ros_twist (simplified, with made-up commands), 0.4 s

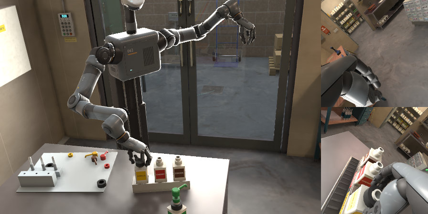R 581 -329 1024, -1 -1 -100, 74 67 -1, 49, tips 17 14 124, 26 79 125, 6 80 125, -13 40 66. L 426 537 1380, 0 0 -100, -90 -44 0, 5, tips 17 -36 124, 24 -57 125, 6 -57 125, -13 -40 67. Base. Camera 1710 -929 1906, -76 49 -43, 57 82 -7

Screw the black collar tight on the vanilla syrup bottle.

right_twist: {linear: {x: -0.001, y: -0.003, z: 0.002}, angular: {x: 0.01, y: 0.01, z: 1.91}}
right_gripper: {position: 0.049}
right_thumb: {thumb_x: 0.000, thumb_y: 0.000, thumb_z: 0.000}
right_index: {index_x: 0.000, index_y: 0.000, index_z: 0.000}
right_middle: {middle_x: 0.000, middle_y: 0.000, middle_z: 0.000}
right_ring: {ring_x: 0.000, ring_y: 0.000, ring_z: 0.000}
left_twist: {linear: {x: 0.000, y: 0.000, z: 0.000}, angular: {x: 0.00, y: 0.00, z: 0.00}}
left_gripper: {position: 0.005}
left_thumb: {thumb_x: 0.000, thumb_y: 0.000, thumb_z: 0.000}
left_index: {index_x: 0.000, index_y: 0.000, index_z: 0.000}
left_middle: {middle_x: 0.000, middle_y: 0.000, middle_z: 0.000}
left_ring: {ring_x: 0.000, ring_y: 0.000, ring_z: 0.000}
cmd_vel: {linear: {x: 0.000, y: 0.000}, angular: {z: 0.000}}
